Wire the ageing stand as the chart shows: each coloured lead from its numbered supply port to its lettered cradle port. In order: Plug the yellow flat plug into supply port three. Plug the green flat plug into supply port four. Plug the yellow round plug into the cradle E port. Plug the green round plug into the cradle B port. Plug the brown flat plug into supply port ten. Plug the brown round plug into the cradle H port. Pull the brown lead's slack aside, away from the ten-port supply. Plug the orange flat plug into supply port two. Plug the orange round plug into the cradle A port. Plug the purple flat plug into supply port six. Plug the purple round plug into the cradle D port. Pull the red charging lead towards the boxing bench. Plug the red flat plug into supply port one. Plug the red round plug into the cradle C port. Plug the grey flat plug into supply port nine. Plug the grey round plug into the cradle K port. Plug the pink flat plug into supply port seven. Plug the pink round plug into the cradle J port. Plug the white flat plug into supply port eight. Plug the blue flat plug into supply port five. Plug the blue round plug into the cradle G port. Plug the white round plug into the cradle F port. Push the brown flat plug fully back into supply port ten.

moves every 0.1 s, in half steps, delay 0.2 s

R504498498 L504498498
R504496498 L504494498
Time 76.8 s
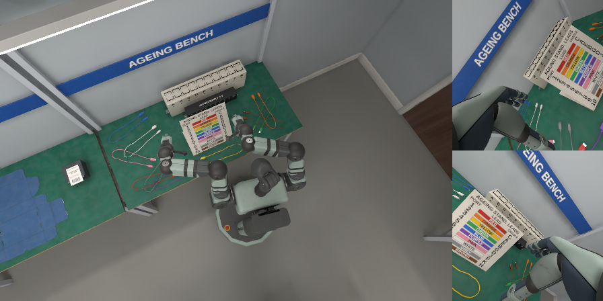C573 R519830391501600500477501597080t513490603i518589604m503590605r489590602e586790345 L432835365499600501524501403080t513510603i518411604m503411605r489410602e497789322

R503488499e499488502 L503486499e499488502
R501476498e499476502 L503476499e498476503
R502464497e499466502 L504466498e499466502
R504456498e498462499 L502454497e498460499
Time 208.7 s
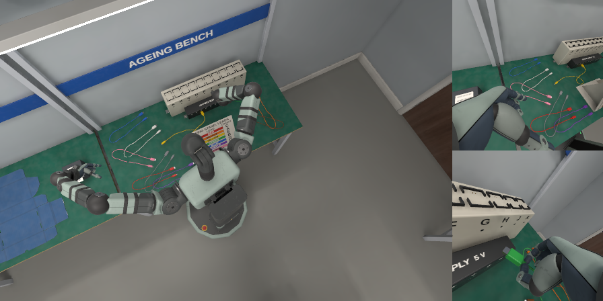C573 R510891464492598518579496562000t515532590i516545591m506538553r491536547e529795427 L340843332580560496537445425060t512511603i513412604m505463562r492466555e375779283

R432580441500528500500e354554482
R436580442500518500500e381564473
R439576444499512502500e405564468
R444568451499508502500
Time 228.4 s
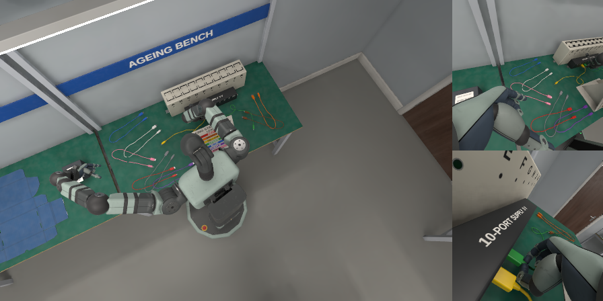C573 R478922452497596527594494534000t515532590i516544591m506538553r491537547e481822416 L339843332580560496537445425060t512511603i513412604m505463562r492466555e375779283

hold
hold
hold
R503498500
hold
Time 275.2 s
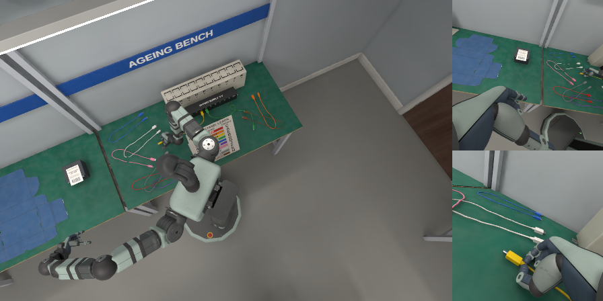C573 R402930404461590478450500587000t514531591i516544592m505538553r491536548e437821413 L335843249573560534568445451060t512511603i513412604m505463562r492466555e389779223

hold
R494490496500502500500t501507497i501494496
R481474491500504500500
R472454490500512500500i501493496
R474438490500520500500
R479432496500526500500
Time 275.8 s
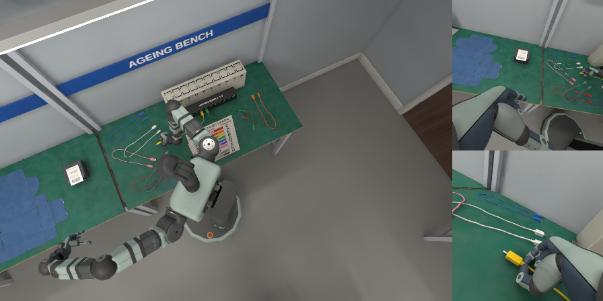C573 R399928403461590479452500588000t514531591i516544592m505538553r491536547e438819413 L335843249573560534568445451060t512511603i513412604m505463562r492466555e389779223

R495438509499532498500e527502521
R512448519501538497500t501508496e501510502
R518452522501540497500t502510495i502491494e475500483
R532454530501548497500e454482465
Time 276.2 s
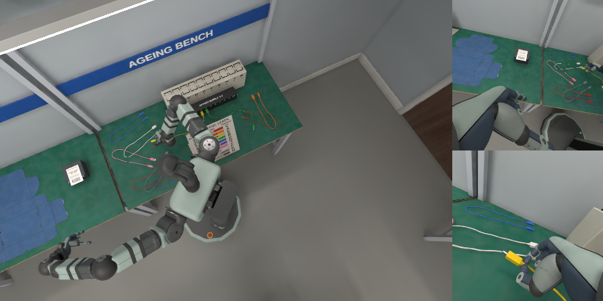C573 R395915402458590486470501595000t514531591i516543592m505538553r491536547e445815419 L335843249573560534568445451060t512511603i513412604m505463562r492466555e389779223

R548452540501560497500i502490494e446460456
R563452549501564497500t502511494e459446461
R576460559503566497500e476440471
R586468563501566497500e491438480
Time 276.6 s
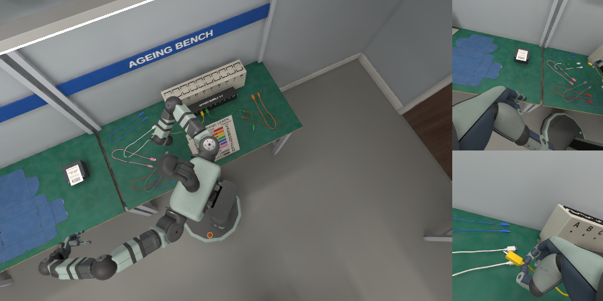C573 R402902411457590504513501599000t514531591i516543592m505538553r491536547e436808412 L335843249573560534568445451060t512511603i513412604m505463562r492466555e389779223

R592474567498564496500e502436484
R598480569498560496500e510440489
R598484571498556496500e519452498
R599488568498550496500e541472524
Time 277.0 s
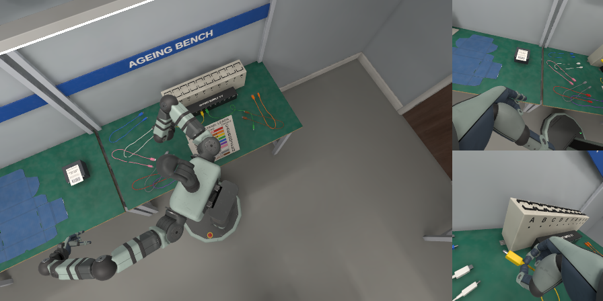C573 R418896424463590522553501585000t514531591i516543592m505538553r491536547e436797409 L335843249573560534568445451060t512511603i513412604m505463562r492466555e389779223

R599494568499544498500e557490541
R602502569499538498500t501509496i501493496e566498546
R601504567499532498500t501505497i501495497e572502545
R600508565499524498500
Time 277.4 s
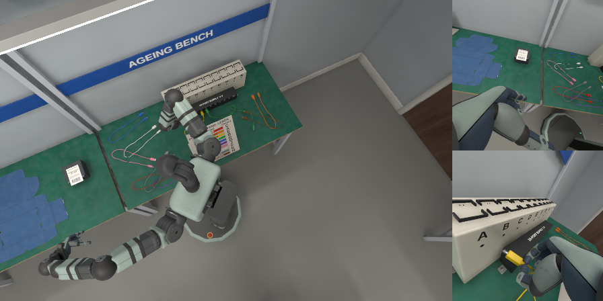C573 R440893439476591534581500558000t514531591i516543592m505538553r491536547e445790414 L335844249573560534568445451060t512511603i513412604m505463562r492466555e389779223

R600514564500518500500t501506497
R595518559500514500500
R589520555500508500500
R573518542500506500500
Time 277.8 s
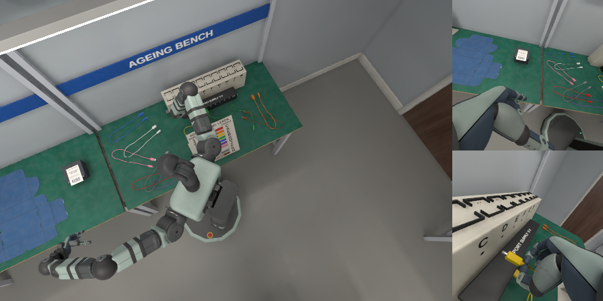C573 R465896456484591537592500540000t514530591i517543592m505538553r491536547e466792425 L335843249573560534568445451060t512511603i513412604m505463562r492466555e389779223

R555516531
R530508518
R511502504
hold
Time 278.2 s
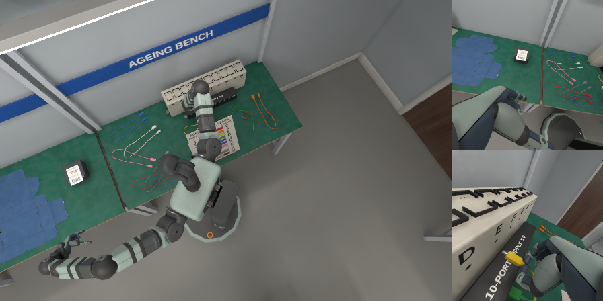C573 R480900465486592537593500536000t514530591i517543592m505538553r491536547e476794428 L335843249573560534568445451060t512511603i513412604m505463562r492466555e389779223

hold
R502498499500502500500
hold
hold
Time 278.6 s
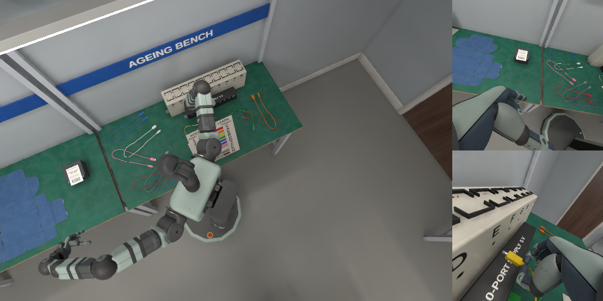C573 R480900465486592538593500536000t514530591i517543592m505538553r491536547e476794428 L335843249573560534568445451060t512511603i513412604m505463562r492466555e389779223

hold
hold
hold
hold
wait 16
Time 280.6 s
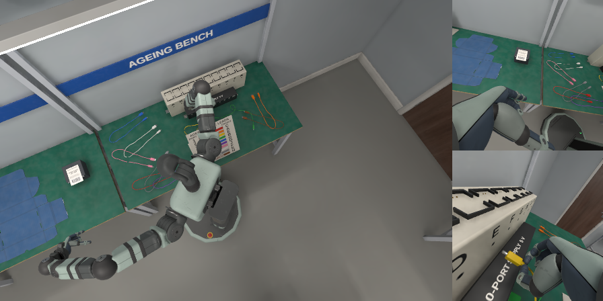C573 R480900465486592538593500535000t514530591i517543592m505538553r491536547e475794428 L335843249573560534568445451060t512511603i513412604m505463562r492466555e389779223

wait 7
R501498506495502493500
R501498513489506490500
R498498516489506490500
R497498514492504492500
R500498509
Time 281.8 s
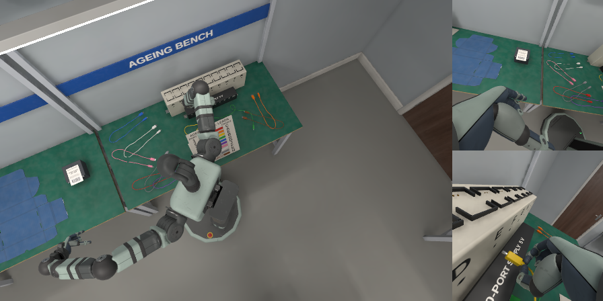C573 R480899467493594533594496533000t514530591i517543592m505538553r491536547e473795427 L335843249573560534568445451060t512511603i513412604m505463562r492466555e389779223

hold
hold
hold
hold
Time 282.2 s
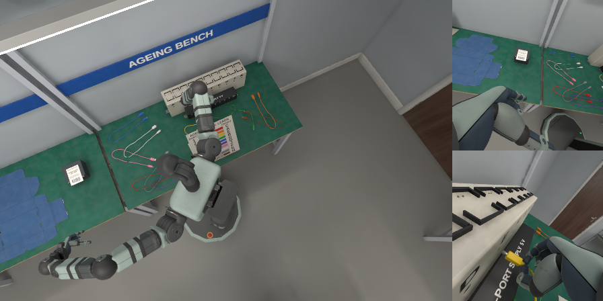C573 R479899468494595531595495532000t514530591i517543592m505538553r491536547e472795427 L335843249573560534568445451060t512511603i513412604m505463562r492466555e389779223

hold
hold
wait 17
R502498499496502500500
R500496500492504497500
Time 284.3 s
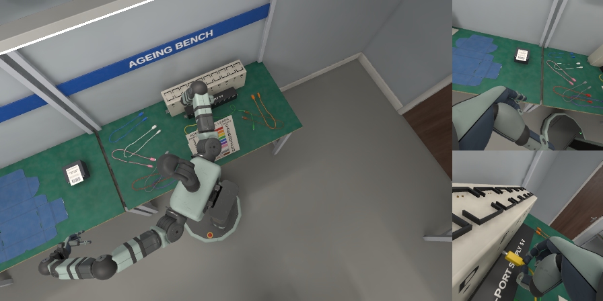C573 R479899468494595531595495532000t514530591i517543592m505538553r491536547e472795427 L335843249573560534568445451060t512511603i513412604m505463562r492466555e389779223

R499496503494504496500
R500498504
R498498505498502501500
R497498508
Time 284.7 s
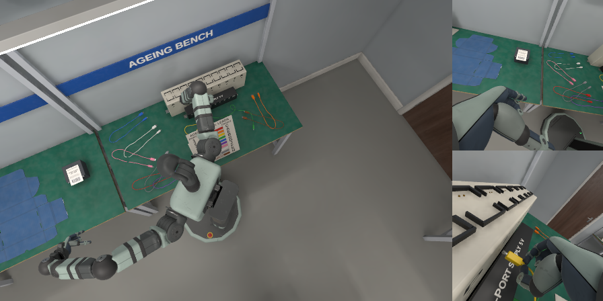C573 R479899469497596527595494530000t514530591i517543592m505538553r491536547e471795427 L335843249573560534568445451060t512511603i513412604m505463562r492466555e389779223

R497498508500500500500
R498498505
R494496507
R493494509t502507497i501494497
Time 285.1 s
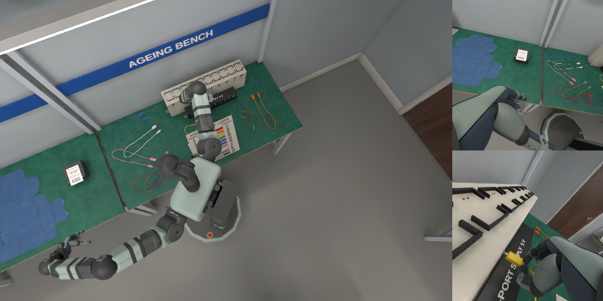C573 R478899470497596527595495529000t513530591i517543592m505538553r491536547e470796427 L335843249573560534568445451060t512511603i513412604m505463562r492466555e389779223

R490494513t502508496i501493496
R487496516t503509496i501492495
R487498521t503510495i500491494
R486500523i500490494
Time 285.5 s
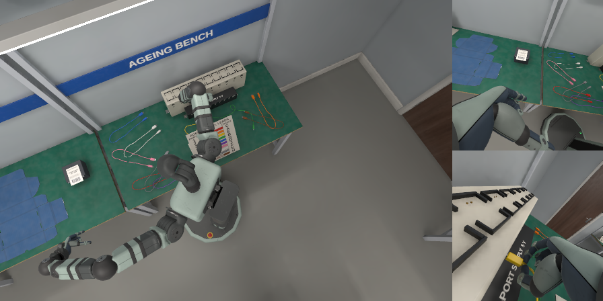C573 R478898471498596526596494529000t512531591i517544592m505538553r491536547e469796427 L335843249573560534568445451060t512511603i513412604m505463562r492466555e389779223

R487500521t504511494i502490493
R490500513
R494500507
R499500498
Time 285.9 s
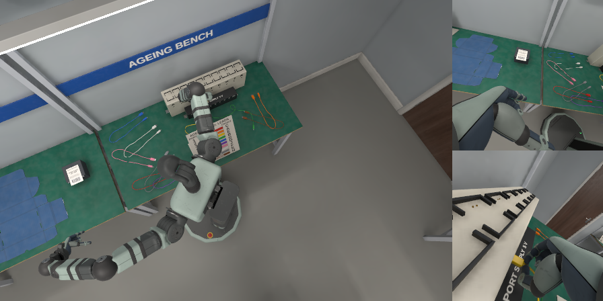C573 R477898473498596526596494529000t512531591i516544592m505538553r491536547e468796427 L335843249573560534568445451060t512511603i513412604m505463562r492466555e389780223

R506500493
R509500490
Rt503509495i501491494
R508498492t502508496i501492495
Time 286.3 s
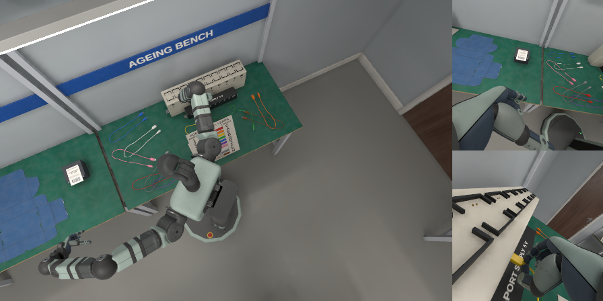C573 R477898472497596527595495530000t513531591i517544592m505538553r491536547e469795427 L335843249573560534568445452060t512511603i513412604m505463562r492466555e389779223

Rt502509495i501491494
Rt502510494i501490494
Rt502511494i502490494
hold
hold
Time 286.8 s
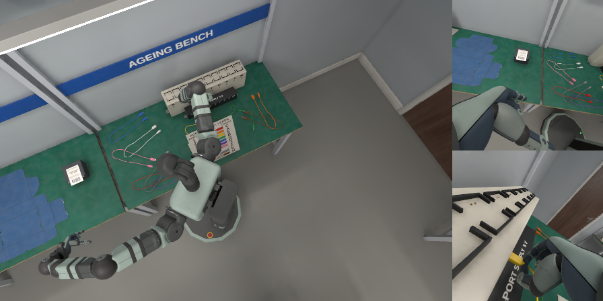C573 R477898472497596527595495530000t514531591i516543592m505538553r491536547e470795427 L335843249573560534568445451060t512511603i513412604m505463562r492466555e389779223

hold
hold
hold
hold
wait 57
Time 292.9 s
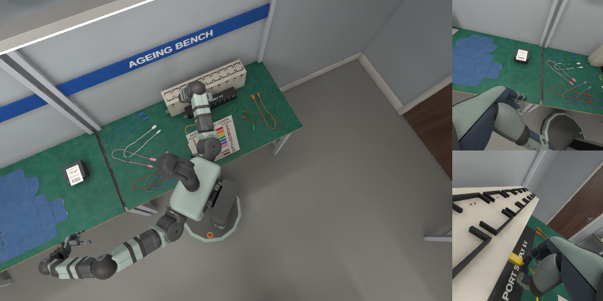C573 R477898472497596527595495530000t514531591i516543592m505538553r491536547e470795427 L335843249573560534568445451060t512511603i513412604m505463562r492466555e390779223

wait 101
R503498497500500500500
hold
hold
R503498497
R502498499
hold
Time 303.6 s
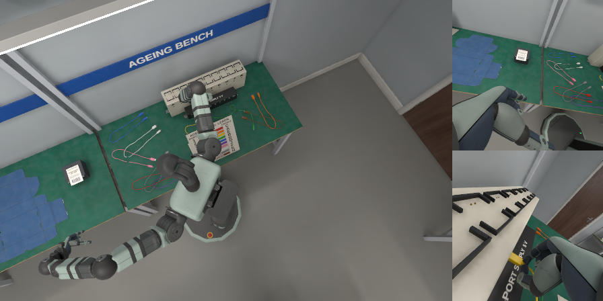C573 R477898472497596527595495530000t513531591i516543592m505538553r491536547e470795427 L335843249573560534568445451060t512511603i513412604m505463562r492466555e389779223

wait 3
Rt502507495i501494495m500500501r500499501
Rt502499499i500504498m500499505r500499504
Rt501494500i499511500m500500506r500498508
Rt501492501i499512500m500499504
Rt500493501m500500502
Rt500497500m500499504
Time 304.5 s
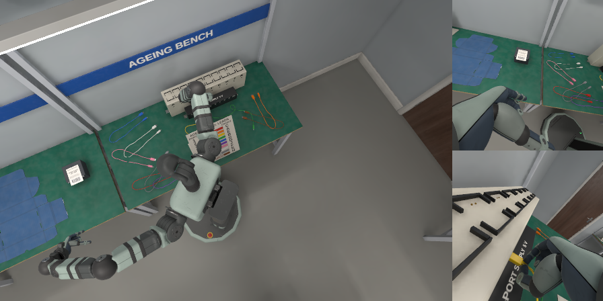C573 R477898472497596527595495530000t514529590i516547591m506537557r492535551e469796427 L335843249573560534568445451060t512511603i513412604m505463562r492466555e389779223

hold
R501496497
R502478484502490504500
R500454470501478506500
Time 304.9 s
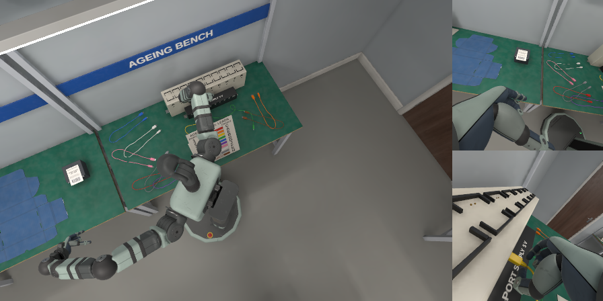C573 R477898472497596527595495530010t514523591i515556591m505536561r491534555e469796427 L335843249573560534568445451060t512511603i513412604m505463562r492466555e389779223

R489442464501464513500
R473438464503450516500
R462442468502442519500e557424465
R458446474498440520500e538422453
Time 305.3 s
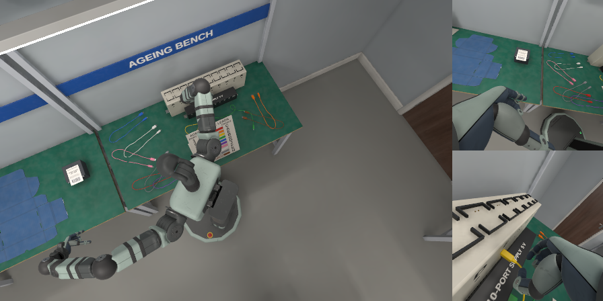C573 R474888466484595526587501549010t514523591i515556591m505536562r491534555e481781423 L335843249573560534568445451060t512511603i513412604m505463562r492466555e389779223

R456452480495440519500e528426449
R457454482493438518500e522438449
R457456482491438519500e513452455
R456456484488438518500e503466466
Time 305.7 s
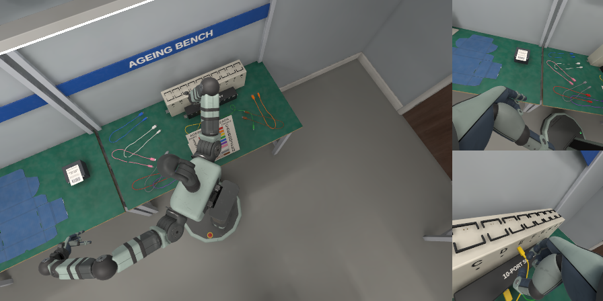C573 R464877460462592511555513582010t514523591i515556591m505536562r491534555e488765412 L335843249573560534568445451060t512511603i513412604m505463562r492466555e389779223

R454458485487438516500e489478479
R452460486485438515500e476488489
R452462486483438512500e465500500
R452462486482438510500e456508508
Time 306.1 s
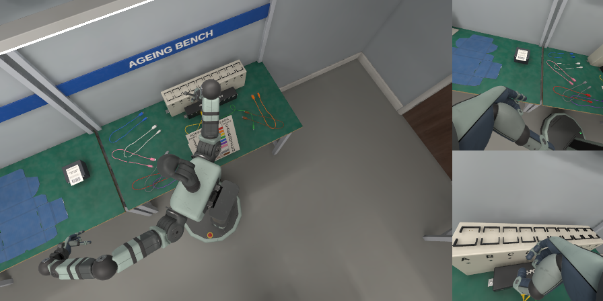C573 R454867455452586483510525596010t514523591i515556591m505536562r491534555e486759407 L335843249573560534568445451060t512511603i513412604m505463562r492466555e389779223

R453462488482438508500e450518515
R452464486481438506500e462526523
R452464484480440504500e484530529
R452464484479440502500e498536531
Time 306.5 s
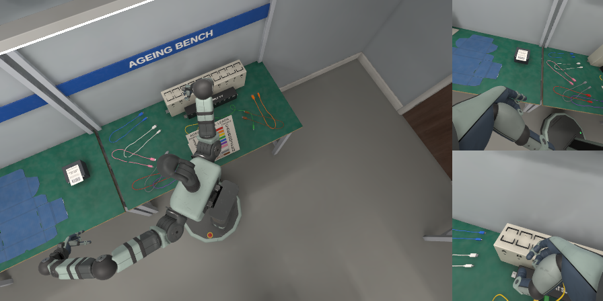C573 R444859452460580454470536588010t514523591i515556591m505536562r491534555e479761408 L335843249573560534568445451060t512511603i513412604m505463562r492466555e389779223

R450462485480438500500
R448462486482440499500
R448462486483444496500
R452464484485448496500
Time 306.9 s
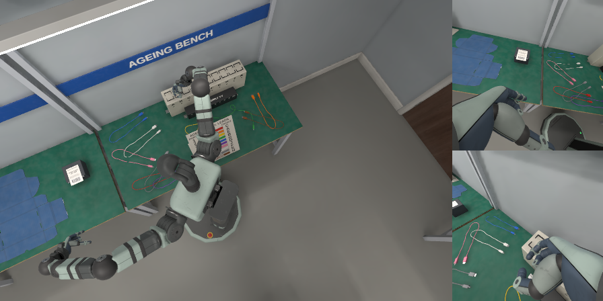C573 R433851447488570430433547558010t514523591i515556591m505536562r491534555e477768414 L335843249573560534568445451060t512511603i513412604m505463562r492466555e389779223

R462470488489460496500
R474478491492472497500
R488486492495484498500
R498494496
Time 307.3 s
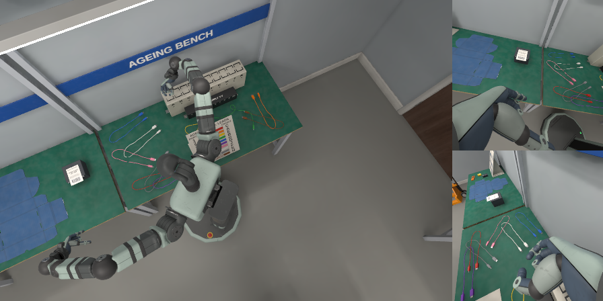C573 R423844444519562424419554523010t514523591i515556591m505536562r491534555e475781422 L335843249573560534568445451060t512511603i513412604m505463562r492466555e389779223

hold
hold
hold
hold
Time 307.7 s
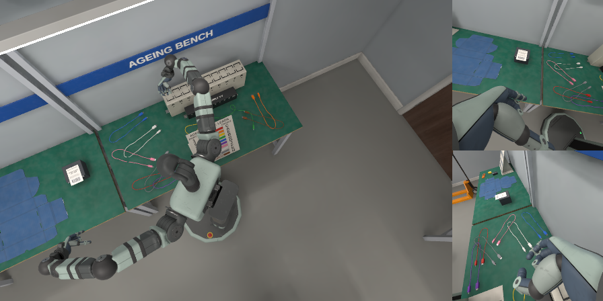C573 R421842444525560424418555516010t514523591i515556591m505536562r491534555e475785424 L335843249573560534568445451060t512511603i513412604m505463562r492466555e389779223

R503500497
hold
R503498497
hold
hold
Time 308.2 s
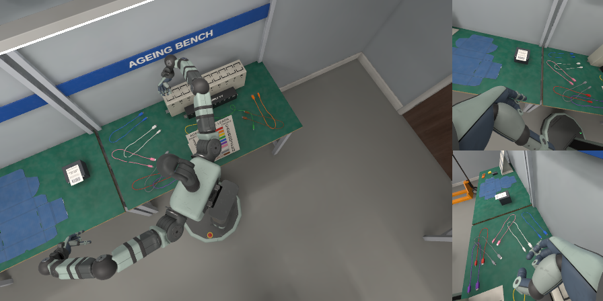C573 R421842443525559424418556516010t514523591i515556591m505536562r491534555e475784424 L335843249573560534568445451060t512511603i513412604m505463562r492466555e389779223

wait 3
B499499496
B498496488
B497493478
B495491468
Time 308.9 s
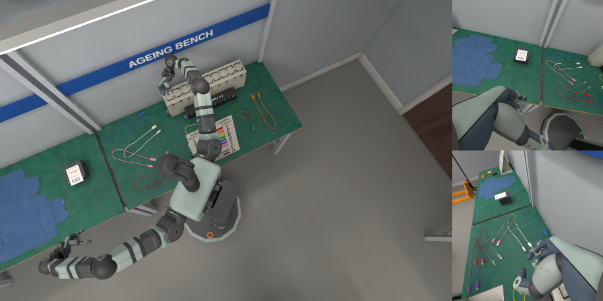C573 R423842444525560423419556517010t514523591i515556591m505536562r491534555e475784424 L335843250573560534568445451060t512511603i513412604m505463562r492466555e389779223

B493488459
B491486451
B490484444
B489482437
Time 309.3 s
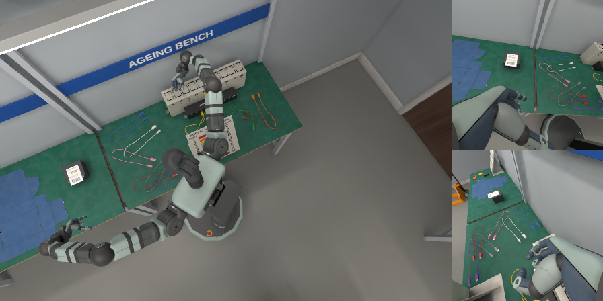C573 R443842453516560421421556526010t514523591i515556591m505536562r491534555e490784427 L334843270576560525562445444060t512511603i513412604m505463562r492466555e386779235

B488480432
B487479427
B486478424
B485478422
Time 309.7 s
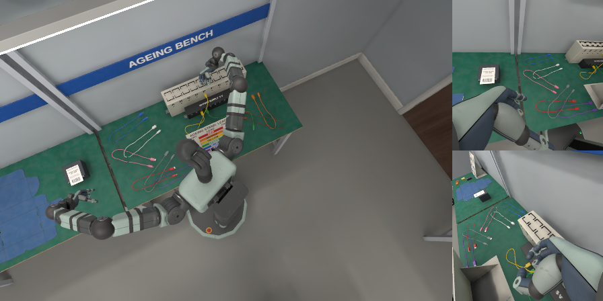C573 R488842463498560420429556543010t514523591i515556591m505536562r491534555e531784426 L341843310580560507547445431060t512511603i513412604m505463562r492466555e383779266

B486478422
B486478422
B486478424
B487479428
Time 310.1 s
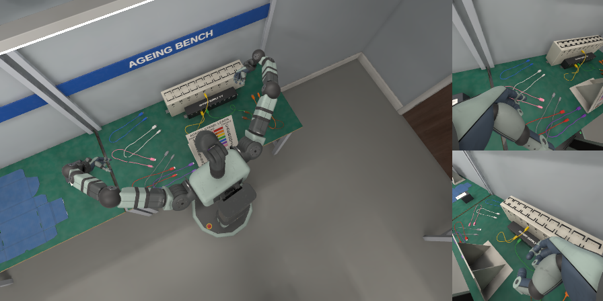C573 R537842463478559423441555559010t514523591i515556591m505536562r491534555e570784416 L357843349579560488529445422060t512511603i513412604m505463562r492466555e387779297

B488481433
B489482438
B490484444
B492486452
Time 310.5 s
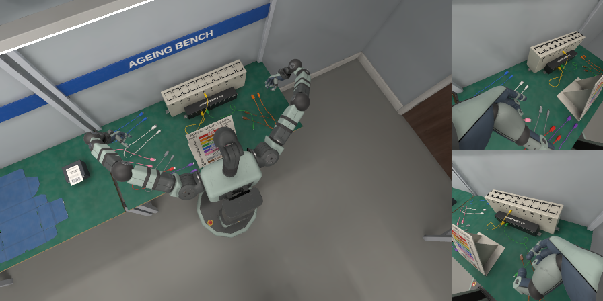C573 R579843453462559429455555570010t514523591i515556591m505536562r491534555e601784400 L379843380575560471512445417060t512511603i513412604m505463562r492466555e397779322

B493489461
B495491470
B497494479
B498497489
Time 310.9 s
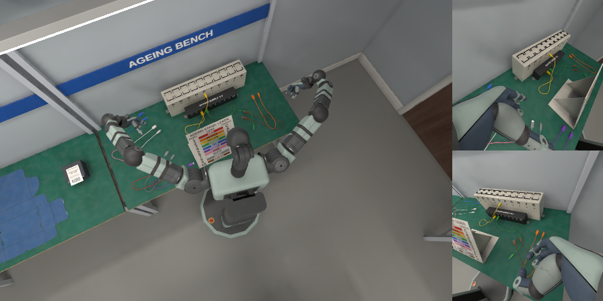C573 R600843443454559434464555575010t514523591i515556591m505536562r491534555e615784390 L394843394571560463503445416060t512511603i513412604m505463562r492466555e404779334

hold
hold
hold
hold
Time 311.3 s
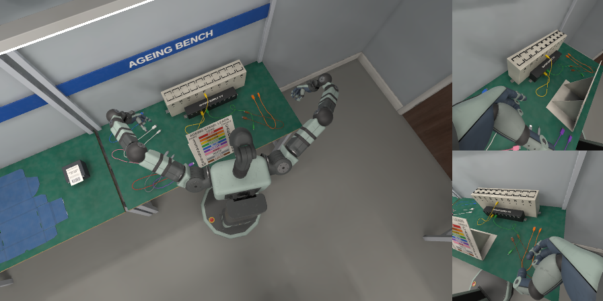C573 R605842441452559435466556576010t514523591i515556591m505536562r491534555e620784386 L397843397570560461500445416060t512511603i513412604m505463562r492466555e407779338

hold
hold
hold
hold
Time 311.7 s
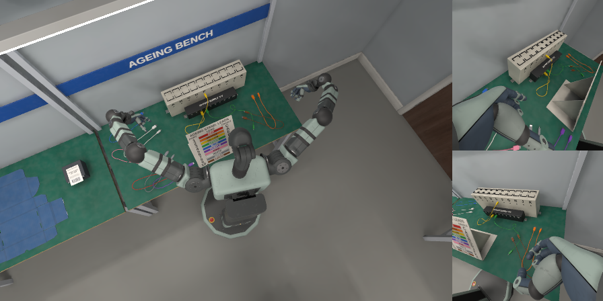C573 R605843441453559435466556576010t514523591i515556591m505536562r491534555e620784386 L397843397570560461500445416060t512511603i513412604m505463562r492466555e407779338

hold
hold
hold
hold
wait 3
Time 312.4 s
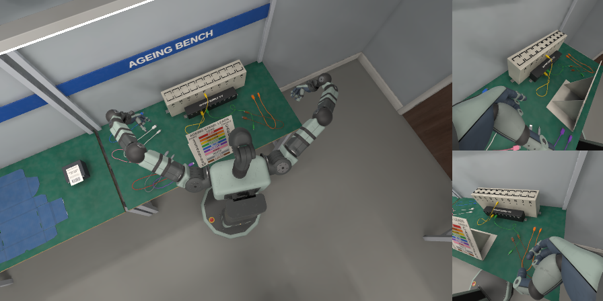C573 R605842441453559435466556576010t514523591i515556591m505536562r491534555e620784386 L397843397570560461500445416060t512511603i513412604m505463562r492466555e407779338

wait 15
R486518497506490499500
R470540496513478499500
R454558496518466500500
R443572498522458501500
R438582495524454501500
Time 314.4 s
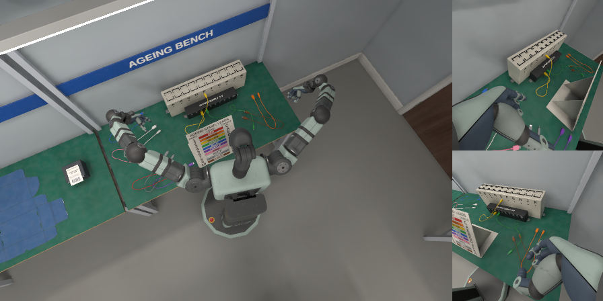C573 R599851440463565434454549574010t514523591i515556591m505536562r491534555e615785391 L397843397570560461500445416060t512511603i513412604m505463562r492466555e407779338

R438586495526452503500
R438586495525452507500
R438586493524452511500
R440586493524452513500
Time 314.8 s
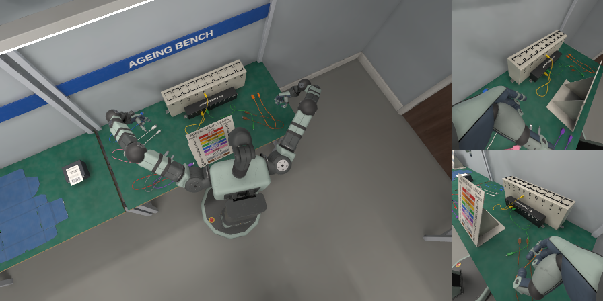C573 R586870440485576437428535560010t514523591i515556591m505536562r491534555e602791401 L397843397570560461500445416060t512511603i513412604m505463562r492466555e407779338

R442588496521452515500
R442588496519454516500
R442588496517456516500
R444588494515458516500
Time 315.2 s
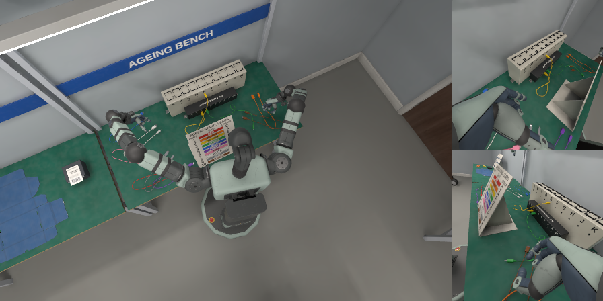C573 R574888440496584446409519536010t514523591i515556591m505536562r491534555e595802407 L397843397570560461500445416060t512511603i513412604m505463562r492466555e407779338

R448588495513462515500
R456584497509468514500
R466574497506478510500
R478558495505486507500
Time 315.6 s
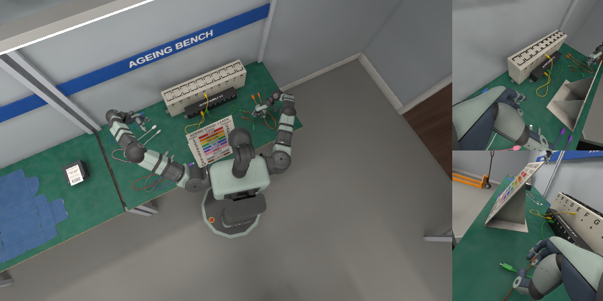C573 R562908439502589454400505506010t514523591i515556591m505536562r491534555e591825409 L397843397570560461500445416060t512511603i513412604m505463562r492466555e407779338

R487540495503490505500
R495522495
hold
hold
